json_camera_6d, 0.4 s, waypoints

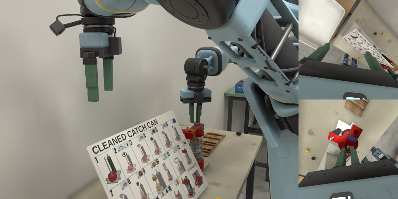R 182 80 1061, 2 98 22, 99 -5 16, 15. L -104 -21 587, 1 98 21, 10 -21 97, 110. Base. Camera 515, -2 -98 -21
{"right": {"position": [0.182, 0.080, 1.061], "rotation": [-0.164, -0.213, 0.963, 0.986, -0.051, 0.156], "gripper": 0.015}, "left": {"position": [-0.104, -0.021, 0.587], "rotation": [-0.995, -0.010, 0.103, 0.103, -0.215, 0.971], "gripper": 0.110}, "base": [0.000, 0.000, 0.000]}

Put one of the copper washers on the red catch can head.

{"right": {"position": [0.182, 0.085, 1.062], "rotation": [-0.160, -0.216, 0.963, 0.987, -0.048, 0.153], "gripper": 0.013}, "left": {"position": [-0.105, -0.021, 0.587], "rotation": [-0.995, -0.010, 0.103, 0.103, -0.215, 0.971], "gripper": 0.110}, "base": [0.000, 0.000, 0.000]}
